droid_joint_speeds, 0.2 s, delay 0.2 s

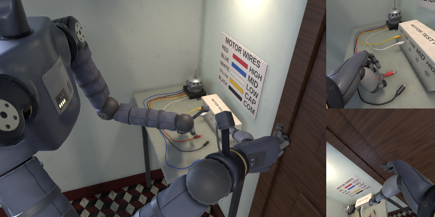R joints 30 22 -4 108 -114 64 -125, 593 -121 444, 9 96 -26, 100 -10 -1, 96, tips 15 -12 123, 21 106 124, 4 106 125, -13 107 122, -28 104 102. L joints 11 9 -17 82 -33 -98 137, 499 333 38, 41 20 -89, 44 -90 0, 8, tips 18 -31 107, 18 -63 108, 6 -44 74, -10 -40 66, -21 -39 60. Torso joints 835. Camera 413 -597 841, -4 81 -58, 100 3 -2

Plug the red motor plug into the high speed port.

[0.00, 0.00, 0.00, 0.00, 0.00, 0.00, 0.00, 0.00, 0.000, 0.000, 0.000, 0.000, 0.000, 0.000, 0.000, 0.000, 0.000, 0.000, 0.000, 0.000, 0.000, 0.000, 0.000, 0.02, 0.00, 0.01, -0.06, 0.02, 0.06, 0.00, 0.91, 0.000, 0.006, 0.000, -0.002, -0.007, -0.001, 0.000, 0.000, 0.000, 0.000, 0.000, 0.000, 0.000, 0.000, 0.000, 0.000]
